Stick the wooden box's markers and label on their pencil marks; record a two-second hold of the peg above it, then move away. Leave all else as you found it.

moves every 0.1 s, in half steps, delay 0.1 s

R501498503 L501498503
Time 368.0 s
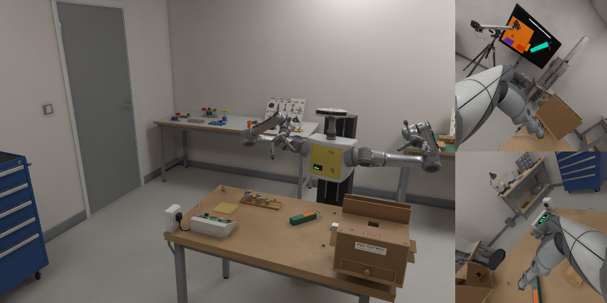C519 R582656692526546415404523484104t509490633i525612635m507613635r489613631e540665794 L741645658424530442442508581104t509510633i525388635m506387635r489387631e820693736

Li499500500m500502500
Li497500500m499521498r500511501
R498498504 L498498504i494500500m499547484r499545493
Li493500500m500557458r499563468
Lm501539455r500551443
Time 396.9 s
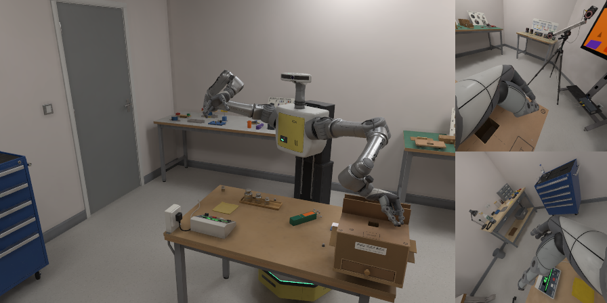C519 R490594685500546411403523512104t509490633i525612635m507613635r489613631e481602795 L662671524523572435406500466001t516463635i517439636m507453574r489456566e672606614

Lt500494499
Lt500494499
Lt500494498
Lt500494498
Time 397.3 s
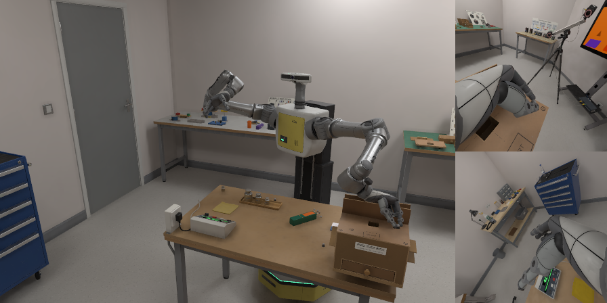C519 R490594685500546411403523512104t509490633i525612635m507613635r489613631e481602795 L661672524523572435406500467001t516463635i517439636m507453574r489456566e671606613

L500496504t500494498
L500494504t500494499
Lt500494499
Lt500494498
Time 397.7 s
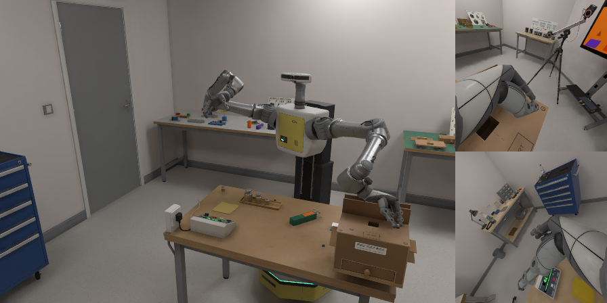C519 R490594685500546411403523512104t509490633i525612635m507613635r489613631e481602795 L661671524523572435406500467001t516463635i517439636m507453574r489456566e671606613

Lt500494498
Lt500494498
L505502496t500494498
L511512481t500494498
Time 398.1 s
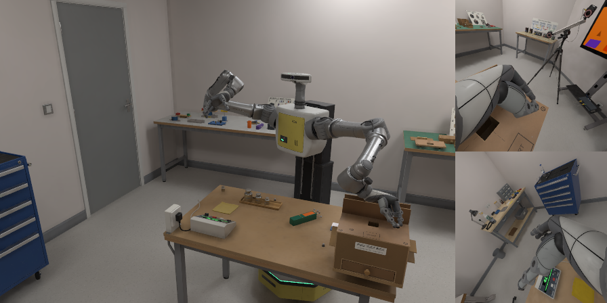C519 R490594685500546411403523512104t509490633i525612635m507613635r489613631e481602795 L661671524523572435406500467001t516463635i517439636m507453574r489456566e671606613

L515518469t500494499
L516520468t499494499
L513522473t499494499
L511528481t500494498
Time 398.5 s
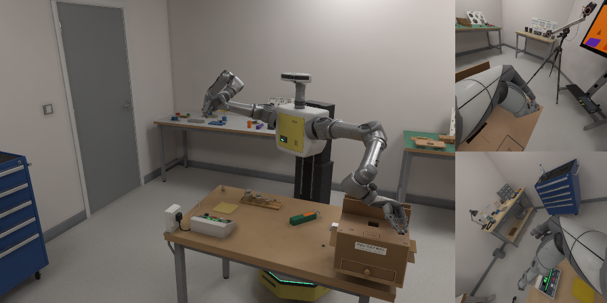C519 R490594685500546411403523512104t509490633i525612635m507613635r489613631e481602795 L664675518523572435406500467001t516463635i517439636m507453574r489456566e667610611

L509526489t500494498
L504518497t499494498
L501510503t499494498
L500506504t499494498
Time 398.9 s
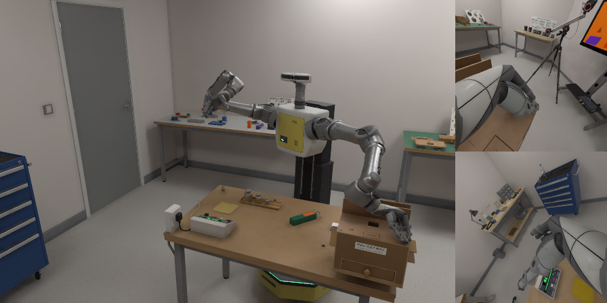C519 R490594685500546411403523512104t509490633i525612635m507613635r489613631e481602795 L665681514523572435406500467001t516463635i517439636m507453574r489456566e664614610

Lt499494498i501505499
Lt499494499
Lt499494499
Lt499494498
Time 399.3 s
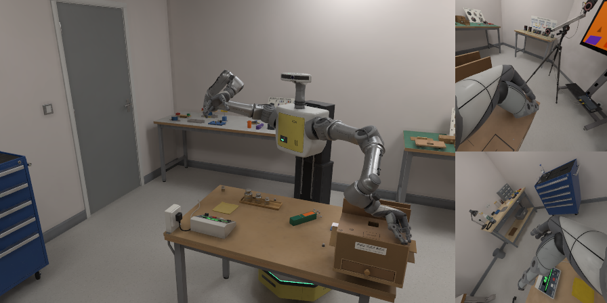C519 R490594685500546411403523512104t509490633i525612635m507613635r489613631e481602795 L665682514523572435406500467001t516463634i518438636m507453574r489456566e663615610

Lt499494498
Lt499497499i500503499
L501498503t500500501i500501500
Lt500501500i500499500
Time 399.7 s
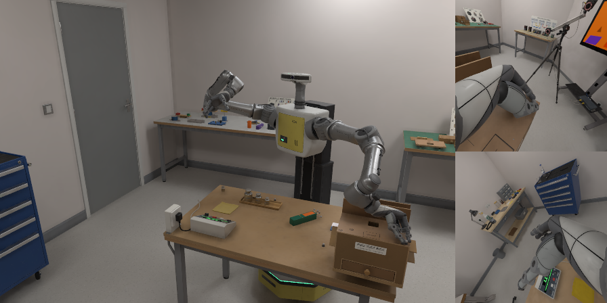C519 R490594685500546411403523512104t509490633i525612635m507613635r489613631e481602795 L665682514523572435406500467001t516463634i517438636m507453574r489456566e663615610

Lt500501500
Li500499500
Lt500502500i500498500
Lt499506500i499494500
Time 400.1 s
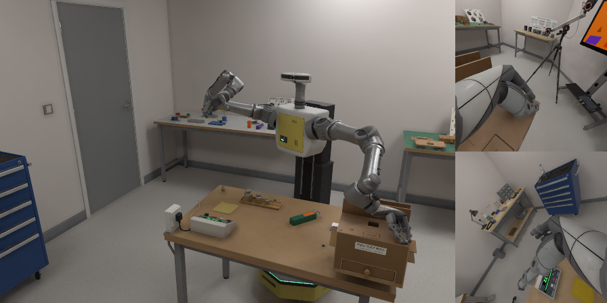C519 R490594685500546411403523512104t509490633i525612635m507613635r489613631e481602795 L665682514523572435406500467003t516464635i517437636m507453574r489456566e663615610

Lt499507499i499494499m500500502r500501503
Lt499507500r500501504
Lt499506500i499499500m500500502r500500504
L499494502m500500502
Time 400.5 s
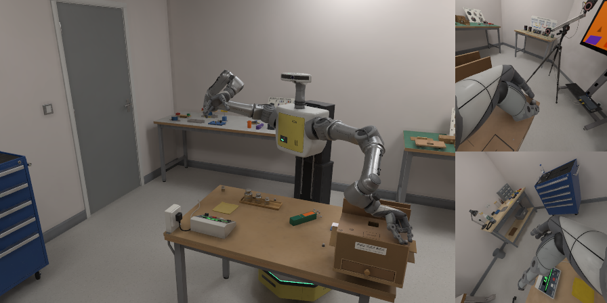C519 R490594685500546411403523512104t509490633i525612635m507613635r489613631e481602795 L665682514523572435406500467010t515468634i517431635m507453575r489457568e663615610

L499486502t500503501m500500502
L500478504t500497500m500500502r500500501
L502472505t501495500m500500502
L503476504m500500502
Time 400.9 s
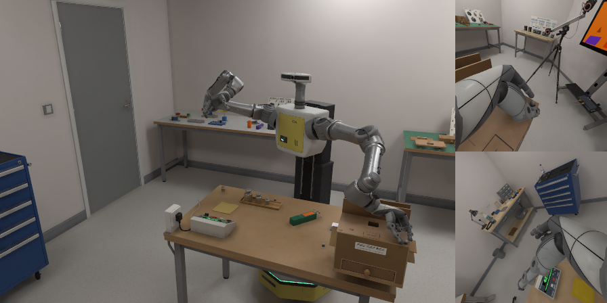C519 R490594685500546411403523512104t509490633i525612635m507613635r489613631e481602795 L665680514523572435406500467013t515472634i516431636m507453578r489456571e664613610

hold
L501494503
hold
hold
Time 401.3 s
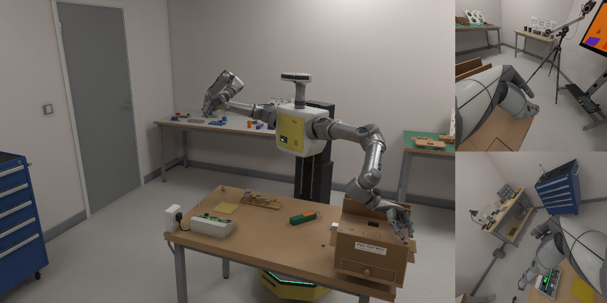C519 R490594685500546411403523512104t509490633i525612635m507613635r489613631e481602795 L665678514523572435406500467009t516467634i516431636m507453580r489456571e665612610

Lt501498500i501505499
Lt501496500i501507499
Li501506500
Lt500496500i500504500
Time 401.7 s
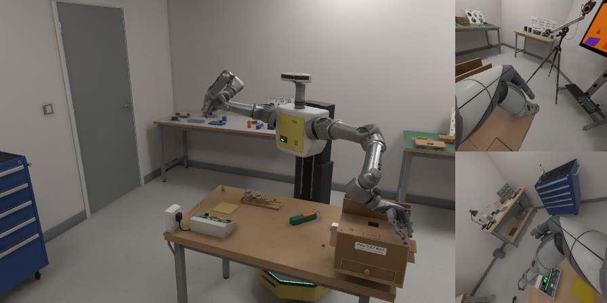C519 R490594685500546411403523512104t509490633i525612635m507613635r489613631e481602795 L665677514523572435406500467004t516465634i517437635m507453580r489456571e665612610

Lt500496500i500504500
Lt501496500i501505500
Lt501496500i501505500
Lt501496500
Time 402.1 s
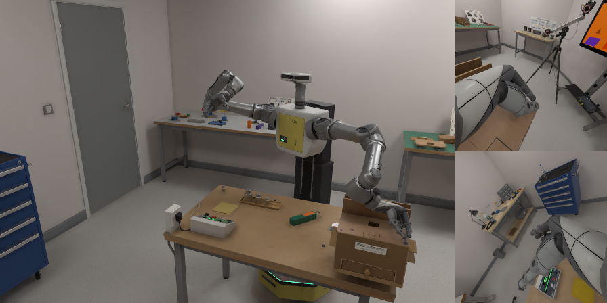C519 R490594685500546411403523512104t509490633i525612635m507613635r489613631e481602795 L665678514523572435406500467000t517460634i518442636m507453580r489456571e665612610

L501502503t501496501i500503500
L499508502t501496500
L499512502t500497499i500504499
L498512504t501495498i501505498m500500499r500500499
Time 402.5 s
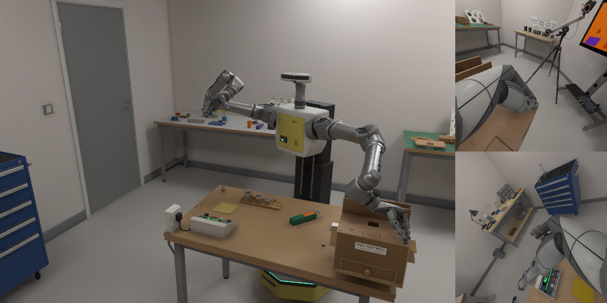C519 R490594685500546411403523512104t509490633i525612635m507613635r489613631e481602795 L665679514523572435406500467000t517457635i518444636m507453580r489456571e664613610

L500508504m500500498r500500498
Lt501491497i502509497m500500497r500500497
Lt501491497i501509497m500500497r500500497
Lt501491497
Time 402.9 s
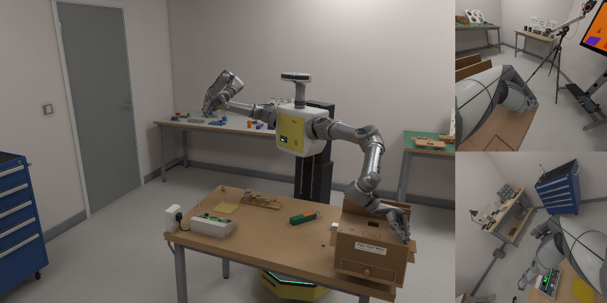C519 R490594685500546411403523512104t509490633i525612635m507613635r489613631e481602795 L665680514523572435406500467000t517457634i519445636m507453577r489456569e664614610

Lt501491498
Lt501491497
Lt501491497m500500499
L499496502t501491497
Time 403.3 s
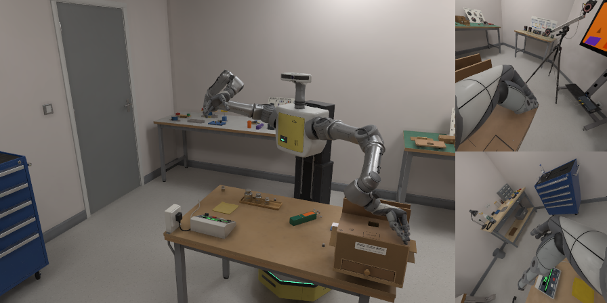C519 R490594685500546411403523512104t509490633i525612635m507613635r489613631e481602795 L665680514523572434406500467000t517457635i518445635m507453576r489456567e664614610

L499486502t501491497
L501472503t501491497
L502456505t501490497r500499499
L502442505t501489497i502510497m500500499
